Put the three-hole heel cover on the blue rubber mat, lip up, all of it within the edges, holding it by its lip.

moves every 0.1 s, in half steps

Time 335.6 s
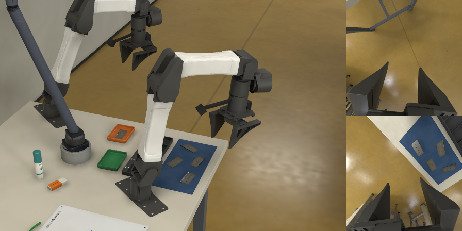C530 R544735622498600500441499581075 L462743773498600498441500580075

R500500500500500500492
R488502510500496500500
R470506524500492500491
R444512546500488500500
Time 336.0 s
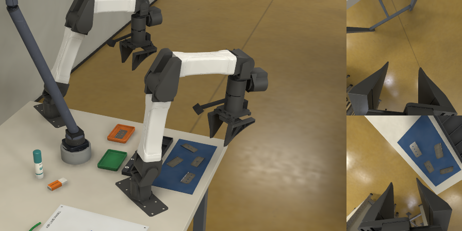C530 R540736625498600500438499579058 L462743773498600498441500580075

R421516562502484499491
R408518576502482499500
R405520578502482499492
R403520579503482501500
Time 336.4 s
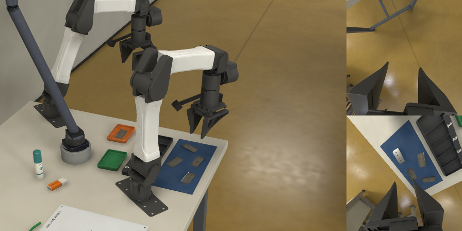C530 R522740641498600501429498570041 L462743773498600498441500580075

R401520575503482501491
R401518575502482499500
R399518577500480500492
R399520577500480500500
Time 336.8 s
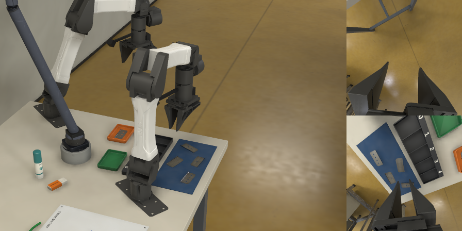C530 R503743657498600502421497561024 L462743773498600498441500580075

R400522574500480500491
R403520574500482500500
R402520577500482500500
R403526579500480500500
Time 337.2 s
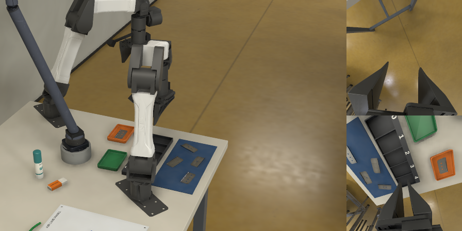C530 R486747670497600503415496552015 L462743773498600498441500580075

R406534575502480499500
R411542569502480499500
R418548565500482500500
R430548554500484500500
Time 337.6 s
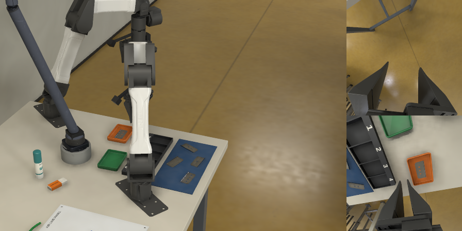C530 R466756686497600504408496539015 L462743773498600498441500580075

R444544543500486500500
R463534528500490500500
R477522520499494498500
R488512510
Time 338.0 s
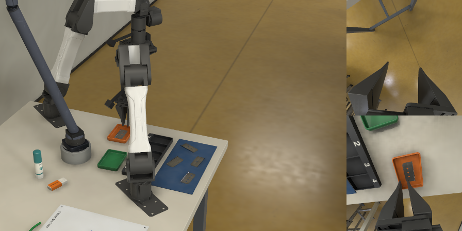C530 R460762692497600504406496533015 L462743773498600498441500580075

hold
R498504501500500500500
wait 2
R487506499501500502500
R468512499500500504500
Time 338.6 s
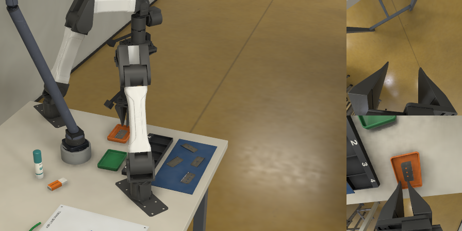C530 R459762692496600504406495533015 L462743773498600498441500580075

R464522499502500506500
R471534500502500506500
R486540497502500506500
R494536499
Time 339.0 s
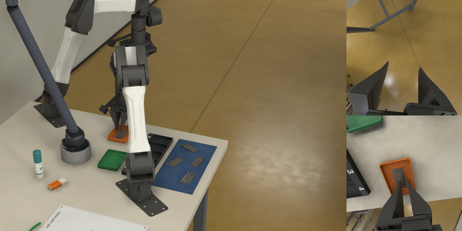C530 R454767692493600506406491533015 L462743773498600498441500580075

R496524498
hold
hold
R499512498500500500485
hold
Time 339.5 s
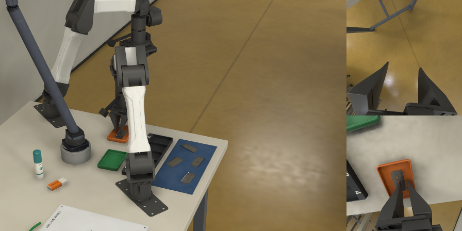C530 R453769692492599507406490533005 L462743773498600498441500580075

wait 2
R501510497
R499498498
R498486497
R502470499
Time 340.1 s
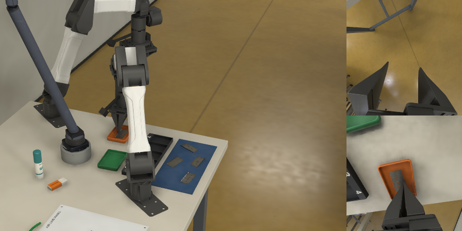C530 R453768692492600506406490533000 L462743773498600498441500580075

R503456498
R506454494
R510460489
R507476493
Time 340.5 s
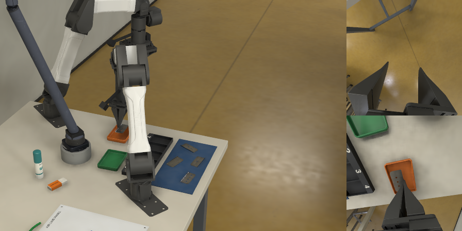C530 R455761690492600506406491533000 L462743773498600498441500580075

R504488495
hold
hold
R519496481500506500500
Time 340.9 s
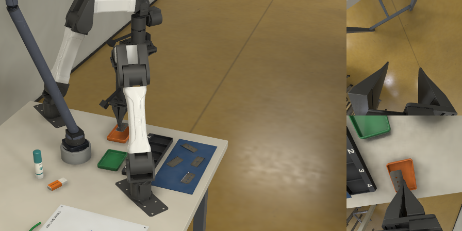C530 R455760690492600506406491533000 L462743773498600498441500580075

R536494460500514500500
R556494435499520498500
R569494422500522500500
R579496411500524500500
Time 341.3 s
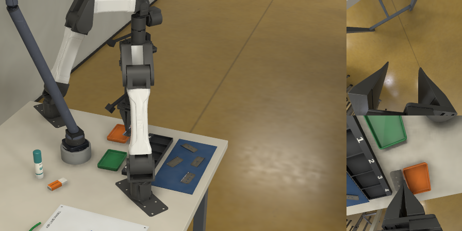C530 R464759679493600506411491544000 L462743773498600498441500580075

R584496408502526499500
R581500408501524497500
R579502409499524498500
R579506409500524500500
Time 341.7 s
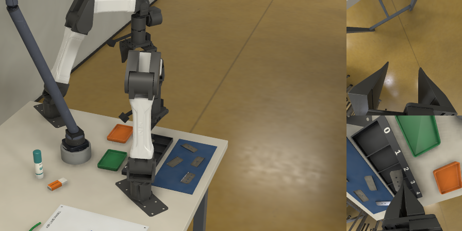C530 R481759661496600507419492559000 L462743773498600498441500580075

R580508410502524499500
R580512410502524499500
R576514415502526499500
R562522427500526500500
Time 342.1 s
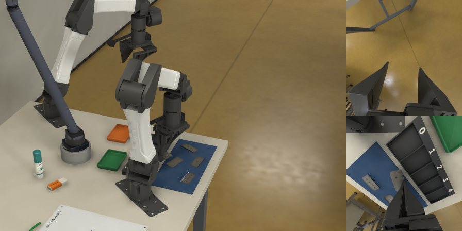C530 R497761643498600508431493572000 L462743773498600498441500580075

R549528443502524499500
R529534467503520501500
R513536487503518501500
R503532498
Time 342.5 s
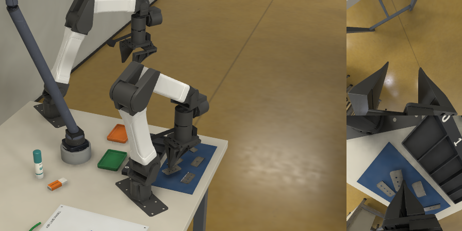C530 R504767635499600508441493581000 L462743773498600498441500580075

R500528500
R498522501
R497518499498502501500
R497512499
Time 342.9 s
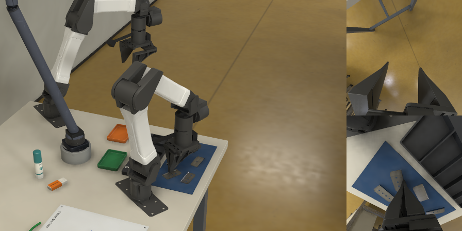C530 R504771635500600508442493582000 L462743773498600498441500580075

hold
hold
R499512498498502501511
hold
R500512496497500499500
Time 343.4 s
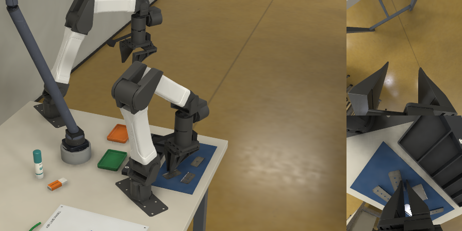C530 R504771635499600510443491582011 L462743773498600498441500580075

hold
R501500494
R503480493
R507450500497502499512
R517418520
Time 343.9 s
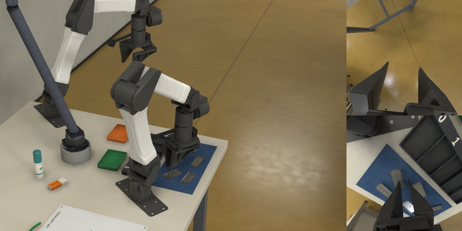C530 R503767635498600508443492582020 L462743773498600498441500580075

R524408530501500494540
R524420530500500496540
R515450519497500499531
R506476510
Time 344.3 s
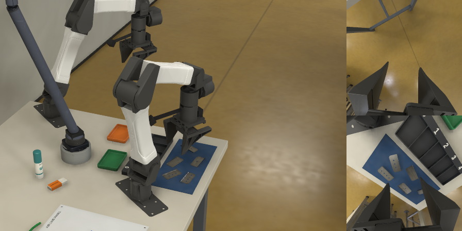C530 R508751641500600508443493582075 L462743773498600498441500580075

hold
R501496502500500500500
hold
hold
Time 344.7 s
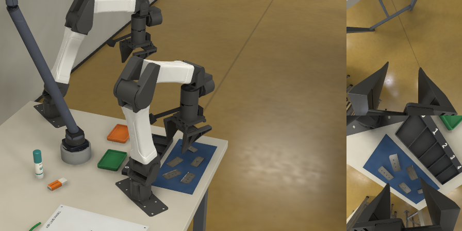C530 R508751641499600508443493582075 L462743773498600498441500580075

hold
hold
hold
hold
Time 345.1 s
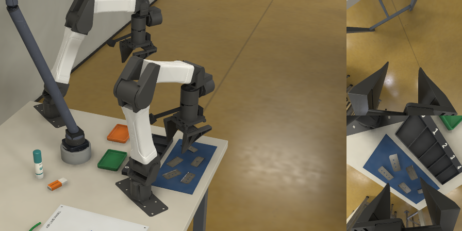C530 R508751641500600508443493582075 L462743773498600498441500580075

hold
hold
hold
hold
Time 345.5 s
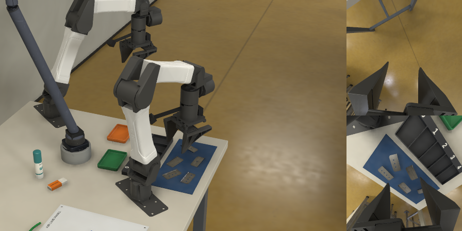C530 R508751641500600508443493582075 L462743773498600498441500580075

done
